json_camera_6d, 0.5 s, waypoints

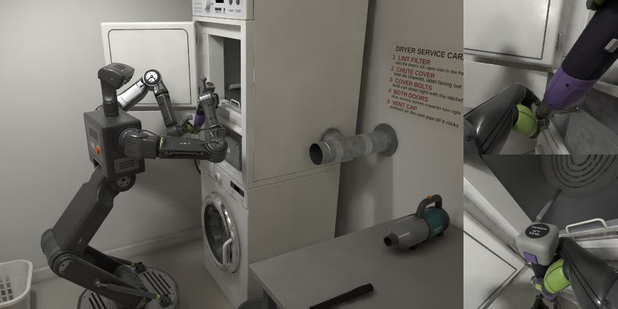R -143 -276 2087, -57 4 82, 81 -19 56, 29, tips 15 22 124, 21 62 125, 5 70 126, -12 72 121, -27 65 108. L -197 -129 2202, 60 30 74, 43 66 -62, 12, tips 15 -29 124, 15 -66 125, 7 -45 63, -10 -43 56, -22 -41 51. Base. Camera 914, -1 -93 -36
{"right": {"position": [-0.143, -0.276, 2.087], "rotation": [-0.174, -0.982, -0.076, 0.806, -0.186, 0.562], "gripper": 0.029, "thumb": [0.015, 0.022, 0.124], "index": [0.021, 0.062, 0.125], "middle": [0.005, 0.070, 0.126], "ring": [-0.012, 0.072, 0.121], "little": [-0.027, 0.065, 0.108]}, "left": {"position": [-0.197, -0.129, 2.202], "rotation": [0.676, -0.686, -0.269, 0.427, 0.662, -0.616], "gripper": 0.012, "thumb": [0.015, -0.029, 0.124], "index": [0.015, -0.066, 0.125], "middle": [0.007, -0.045, 0.063], "ring": [-0.010, -0.043, 0.056], "little": [-0.022, -0.041, 0.051]}, "base": [0.000, 0.000, 0.000]}

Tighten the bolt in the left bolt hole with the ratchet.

{"right": {"position": [-0.142, -0.277, 2.086], "rotation": [-0.171, -0.983, -0.064, 0.802, -0.176, 0.571], "gripper": 0.014, "thumb": [0.019, 0.056, 0.112], "index": [0.020, 0.056, 0.123], "middle": [0.005, 0.049, 0.117], "ring": [-0.012, 0.066, 0.120], "little": [-0.027, 0.065, 0.108]}, "left": {"position": [-0.193, -0.131, 2.203], "rotation": [0.674, -0.688, -0.268, 0.428, 0.660, -0.618], "gripper": 0.000, "thumb": [0.022, -0.062, 0.110], "index": [0.020, -0.037, 0.112], "middle": [0.007, -0.046, 0.063], "ring": [-0.010, -0.043, 0.056], "little": [-0.022, -0.041, 0.051]}, "base": [0.000, 0.000, 0.000]}
